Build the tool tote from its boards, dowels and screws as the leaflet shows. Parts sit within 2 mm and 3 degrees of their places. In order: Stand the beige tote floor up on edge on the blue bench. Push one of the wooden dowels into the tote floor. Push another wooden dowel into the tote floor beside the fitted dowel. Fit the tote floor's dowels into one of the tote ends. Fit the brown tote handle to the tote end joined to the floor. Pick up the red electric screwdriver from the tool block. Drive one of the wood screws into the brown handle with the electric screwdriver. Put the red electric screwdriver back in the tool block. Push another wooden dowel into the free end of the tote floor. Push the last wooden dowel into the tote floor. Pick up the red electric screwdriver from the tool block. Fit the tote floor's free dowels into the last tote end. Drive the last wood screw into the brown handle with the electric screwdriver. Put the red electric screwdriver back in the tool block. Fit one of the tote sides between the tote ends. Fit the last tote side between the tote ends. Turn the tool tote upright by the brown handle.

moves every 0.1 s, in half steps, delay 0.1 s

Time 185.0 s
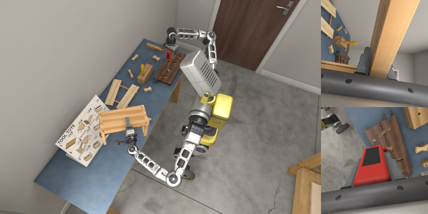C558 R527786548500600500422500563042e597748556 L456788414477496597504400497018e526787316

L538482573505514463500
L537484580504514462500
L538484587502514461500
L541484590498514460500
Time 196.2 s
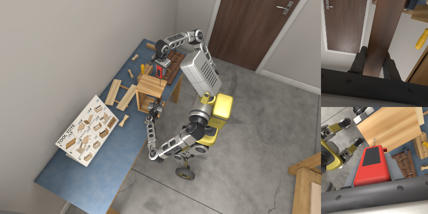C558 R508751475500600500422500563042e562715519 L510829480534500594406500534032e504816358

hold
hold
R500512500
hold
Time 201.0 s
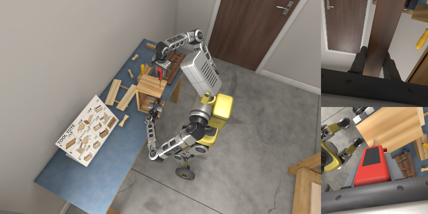C558 R508755475499600500421499562042e562716520 L510829480534500594406500534032e504816358

R497528501
hold
hold
R496528500e499502502
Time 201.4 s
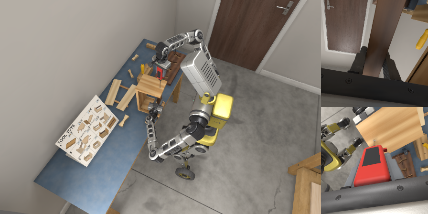C558 R508755475499600500421499562042e562716520 L510829480534500594406500534032e504816358

hold
hold
R497528501
hold
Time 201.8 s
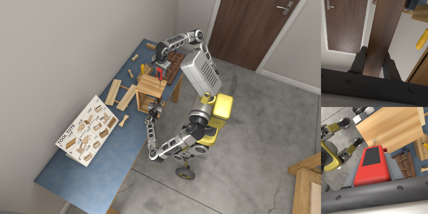C558 R508756475499600500421499562042e563715520 L510829480535500594406500535032e504816359

R497528501
R496528500
hold
R496528500
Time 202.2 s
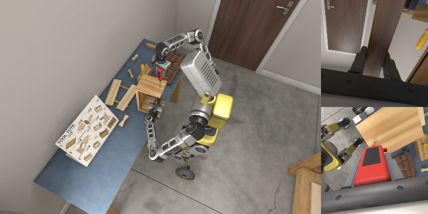C558 R508756475499600500421499561042e562715520 L510829480535500594406500535032e504816359

hold
R497528501
hold
R495528502
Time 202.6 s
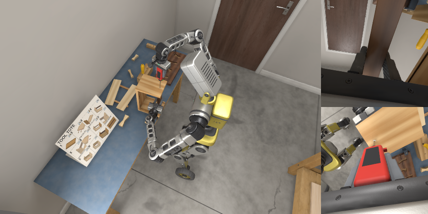C558 R508756475499600500421499561042e562715520 L510829480535500594406500535032e504816359

R495528502
R496530500
hold
L500500500
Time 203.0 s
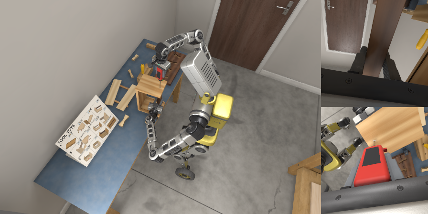C558 R508756475500600500421500561042e562716520 L510829480535500594406500535032e504816359

R495530502
hold
R495532502
hold
hold
R493534501
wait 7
R495514502
R497494501
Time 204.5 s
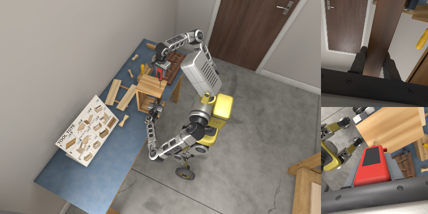C558 R508756475500600500421500561042e562716520 L510829480535500594406500535032e504816358

R500472500
R503458499 L500500500500498500524
R503470499
R500490500
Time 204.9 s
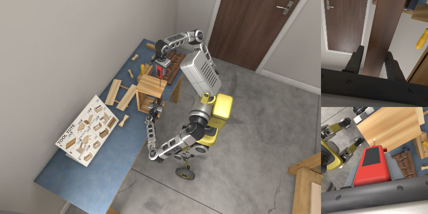C558 R508750475500600500422500563042e562715518 L510829480534500594406499534056e504816358

hold
R497496501500496500500 L498500495
R490484509500480500500 L488500467
R480474515500464500500 L476500435
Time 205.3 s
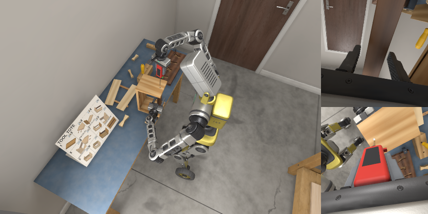C558 R507749476500600500418500558042e562715518 L509829477534500594406500534056e505815356

R476482516500458500500e484506493 L468500418498502505500
R478494516502458501500 L466496417495504515500
R479498517502460501500 L465492417494504528500
R479500517500460500500 L461490415493506541500
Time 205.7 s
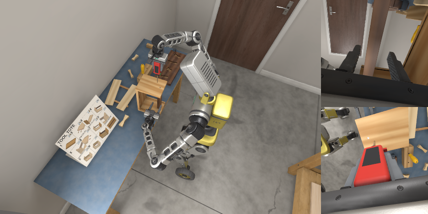C558 R502746479500600501404499529042e558717517 L501828458535507593407490535056e507806341

R478500515501460498500e486508496 L456486415491508551500
R478498515500462500500e493500490 L454484416488510558517
R480498515500462500500e493502490 L456484417487514560500
R482498516500462500500e489506495 L457486420486516557517
